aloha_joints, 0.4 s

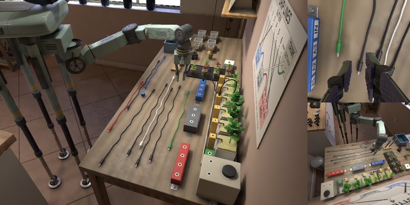R joints -23 106 82 70 79 104 52, 812 -131 103, 1 4 -100, -98 19 -1, 21. Torso joints 585. Base. Camera 610 -1104 724, 4 78 -63, 100 -6 -1
[-0.404, 1.852, 1.424, 1.221, 1.384, 1.820, 0.902, 0.17, 0.585, 0.000, 0.000, 0.000]

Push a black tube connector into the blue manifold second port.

[-0.499, 1.778, 1.444, 1.332, 1.429, 1.754, 1.086, 0.17, 0.586, 0.000, 0.000, 0.000]
